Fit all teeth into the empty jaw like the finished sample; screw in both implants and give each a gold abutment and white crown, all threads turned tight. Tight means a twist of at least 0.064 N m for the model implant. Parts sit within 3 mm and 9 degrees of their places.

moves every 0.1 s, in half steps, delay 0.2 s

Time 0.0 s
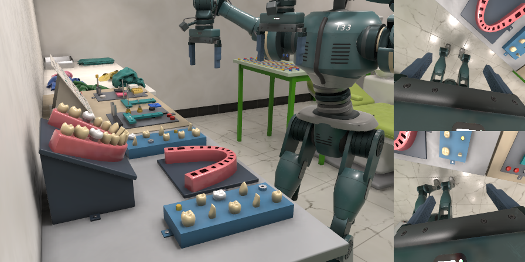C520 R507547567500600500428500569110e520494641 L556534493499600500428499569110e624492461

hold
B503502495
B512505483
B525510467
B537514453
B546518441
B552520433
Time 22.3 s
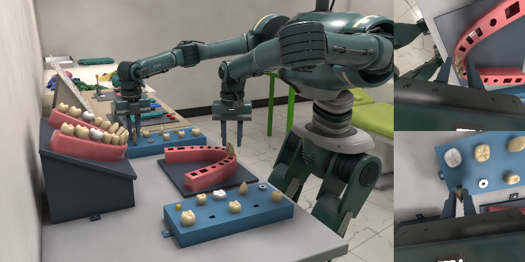C520 R447595524500600499592501539015e491538584 L524593488500600501401500510032e552516421

R602462470500480500500 L502498421500480500500e552490453
R621484464500480500500 L504500415500480500500e558492452
R627496464500480498500 L504500413500480500500
R627502462502480496500 L504502413500480500500
R629502461500480498500 L503502411498480500500
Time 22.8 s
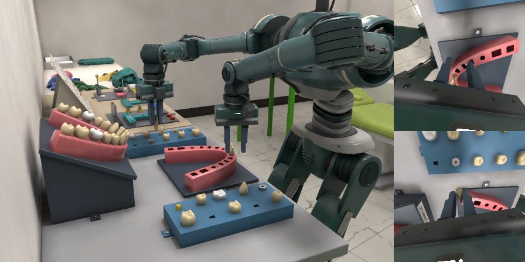C520 R472585516499600499583501556015e492535588 L525592467500600502400500492032e567514407

R629502461500480498500 L504500415498480500500
R627502462500480498500 L502500421500480500500
R619502464500480498500 L503502431500482500500
R605500468500480498500 L502506441500482500500
R584500476500480498500 L500510458498480500500
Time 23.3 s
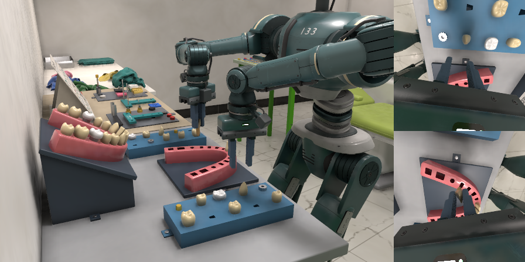C520 R505585506500600499571500570015e491537579 L526592445499600501404500474032e582516399

R559500482500482498500 L501512472498480498500
R531500491500488500500 L501508486
R510500497500496500500 L500502496500496500500
R500500500
hold
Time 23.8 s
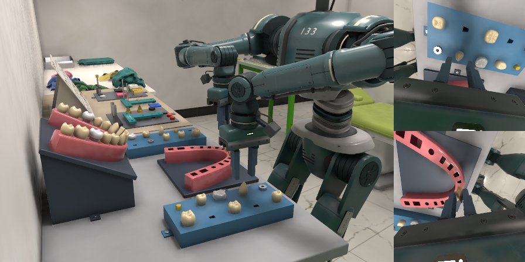C520 R519585502501600500562500579015e491538571 L526594438500600501408500462032e586518397

L500500500
hold
R500512500 L500508500
R500532500 L500522500
R500548500502500500500 L500534500500502502500e492504503
R500554500 L500538500e490508503
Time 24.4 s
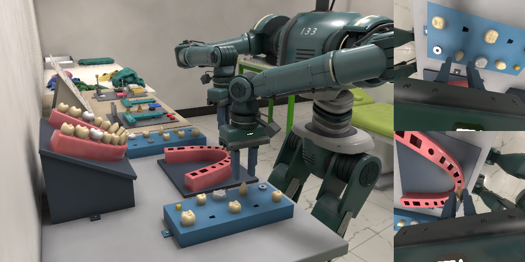C520 R519587502501600499562500578015e491540571 L526595438499600501408500462032e586519397

R500548500 L500534498
R500540500 L500528500
R500532500 L500520500
R500520500 L500512500
R500510500 L500508500
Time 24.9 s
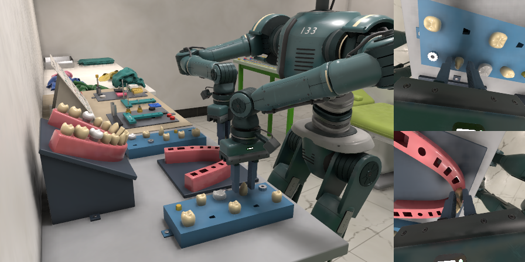C520 R519600502501600501562499578015e493545571 L526604438499600501407499462032e584521398

hold
hold
hold
R500502500500500500517 L500500500500500500482
hold
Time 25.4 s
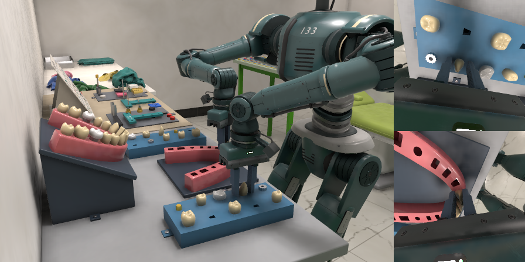C520 R519602502501600500562499578015e493546572 L526606438499600501407499462032e584522398

R500500500
hold
hold
hold
R500494500 L500494500
R500482500 L500484500
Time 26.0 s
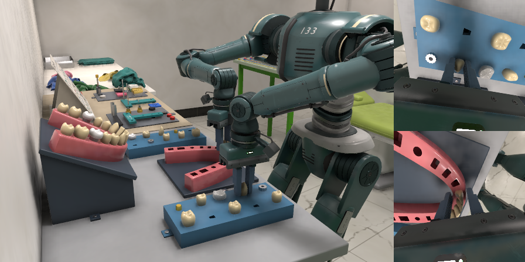C520 R519602502501600500562499578032e493546572 L526606438499600501407499462019e584522398

R500468500 L500472500
R500456500 L500460500
R483460514500506500500 L500448504500508498500
R455476538500514500500 L499440510500522498500
R428490563500522500500 L497438530500532500500
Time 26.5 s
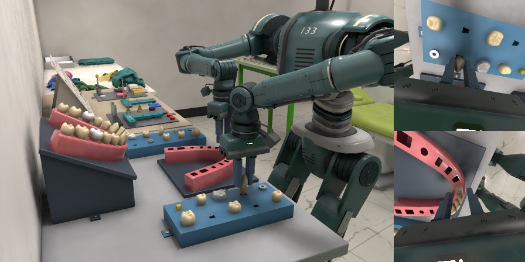C520 R517593502501600500563499577032e492542573 L526597438499600501407499464019e586518397

R411498579500524500500 L496444559500536500500
R404500586500522500500 L494462583500536500500e448472527
R400502588500522500500 L492482599500538500500
R400500588500524500500 L490496605500538500500
R400500588502524500500 L492500605500536500500
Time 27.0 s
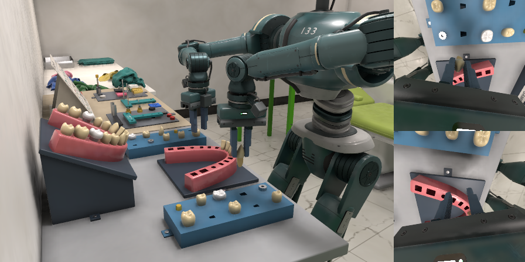C520 R495592523501600500578500563032e494539598 L525585455499600501400499496019e576512402

R404502586502522500500 L493502597500536500500
R409502579500524500500 L492502585502536500500e439494550
R426504565500524502500 L493500569502536500500
R446510547500522502500 L495500553502536500500
R468512527500516500500 L499500532500528500500
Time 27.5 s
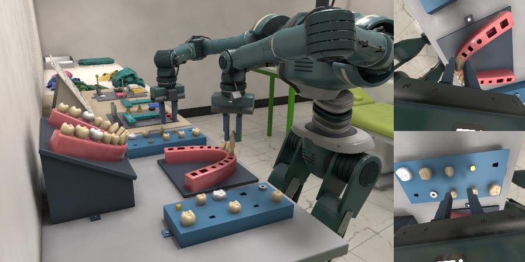C520 R470592545501600499590499544032e500537613 L523585480500600501405499530019e558511416

R487506511500508500500 L499500514
hold
R500500498
hold
hold
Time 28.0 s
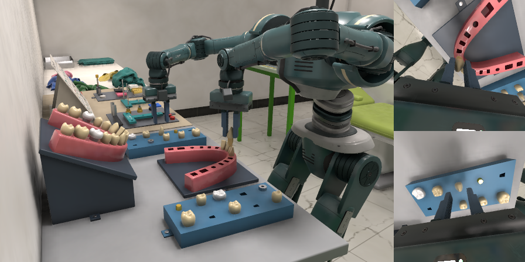C520 R466594549501600499593499537032e501537615 L523585484500600501409499542019e555511419

R500514500 L500520498
R498530500500500502500 L500542498
R498540500 L500554500
R500538500 L500554500
R500532500 L500546500
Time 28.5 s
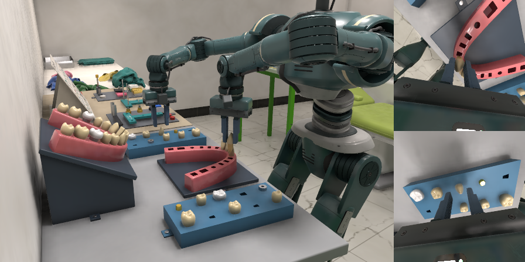C520 R466599549500600500593500537032e501539614 L522592484500600501409500541019e554515419

R500526500 L500536500
R500518500 L500524500
R500510498 L502516498
R500504498
hold
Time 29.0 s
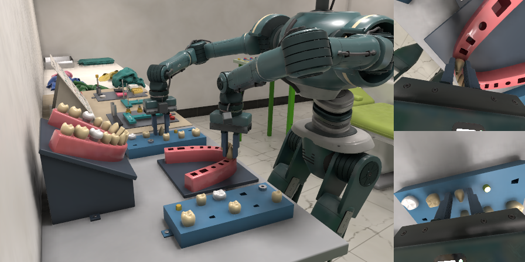C520 R466605549500600500593500537032e501541614 L523601484500600501409499542019e553520419

hold
hold
R500500500500500500482 L500500500500500500515
hold
L500500500
hold
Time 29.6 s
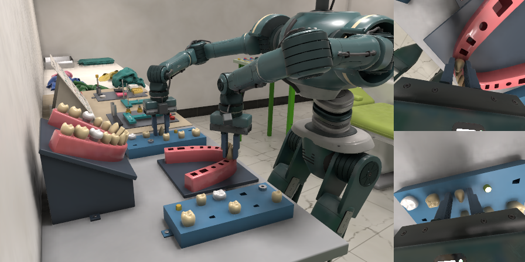C520 R466606549500600500593500537024e501541613 L523601484499600501409499542030e553520419

hold
hold
R500494500e498492500 L500494500
R500484500e498486502 L500482500
R500470500 L500468500
R500460500 L500458500
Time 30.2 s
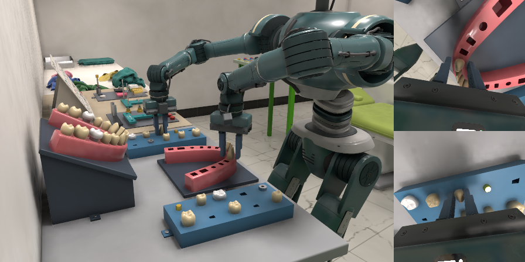C520 R466604549500600500593500537019e501540614 L523600484500600501409499542034e553519419

R504448498500494500500 L495462486500494498500
R509434493502482500500 L484476461500482498500
R526434475502472500500 L474490436500472500500e533490469
R552448451500468500500 L468496421500468500500e537496466
R574468435500468500500 L465500413500468500500e539498466
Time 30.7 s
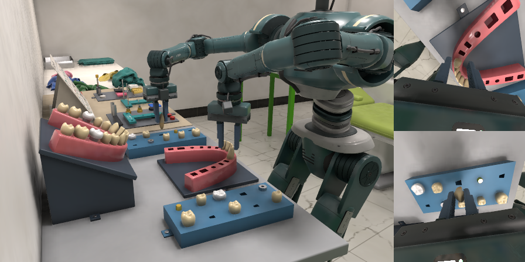C520 R468590546500600500588500548019e500535614 L519592476500600501405499531034e558515415

R583486426500468500500 L465502407500468500500
R587498421500470498500 L463500405500468500500
R587500421500470498500 L463500405500470500500
R587500423500468498500 L463500409498470500500
R587500421500468500500 L463500409498468500500
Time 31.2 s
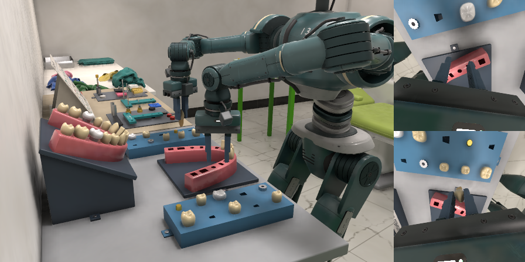C520 R490585526500600500570500571019e495535601 L510592452500600502400500501034e567516407

R581502426500470500500e484502415 L468502415498468500500
R572500435500470500500e489498423 L471504424500470502500
R561500446500468500500e493498432 L476506442500470502500
R546500459500468498500 L484510459498470500500
R528500473500476498500 L490510475498476500500
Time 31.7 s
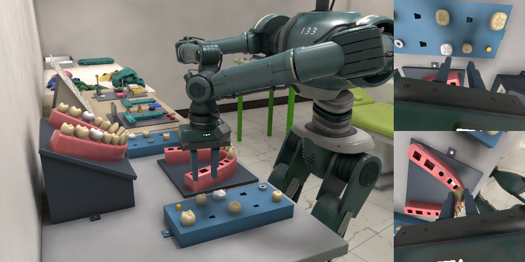C520 R510585508500600501546500589019e491536579 L501593431499600502404499473034e570518405

R511500489 L495506490500488500500
R502500498498498500500
hold
L500500500
R500510500 L500508500
